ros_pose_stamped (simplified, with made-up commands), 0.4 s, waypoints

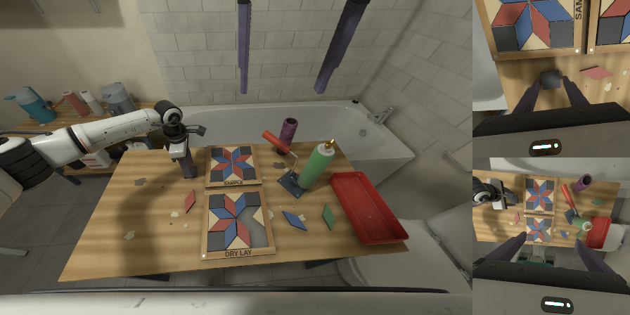R 432 -84 430, 0 0 -100, 0 -100 0, 128. L 531 191 42, 0 -1 -100, -99 -15 0, 62. Base. Head 0 50. Camera 147 0 563, 64 0 -77, 0 -100 0
right_pose: {position: {x: 0.4324, y: -0.0839, z: 0.4296}, orientation: {x: -1.000, y: 0.000, z: 0.000, w: 0.000}}
right_gripper: {position: 0.1280}
left_pose: {position: {x: 0.5314, y: 0.1913, z: 0.0418}, orientation: {x: 0.758, y: -0.653, z: 0.002, w: 0.002}}
left_gripper: {position: 0.0617}
base: {forward: 0.0000, left: 0.0000, turn_left: 0.000}
head: {pan: -0.002, tilt: 0.872}

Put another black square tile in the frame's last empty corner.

right_pose: {position: {x: 0.4324, y: -0.0838, z: 0.4296}, orientation: {x: -1.000, y: 0.000, z: 0.000, w: 0.000}}
left_pose: {position: {x: 0.5326, y: 0.1937, z: 0.0402}, orientation: {x: 0.758, y: -0.653, z: 0.002, w: 0.000}}
head: {pan: -0.001, tilt: 0.870}
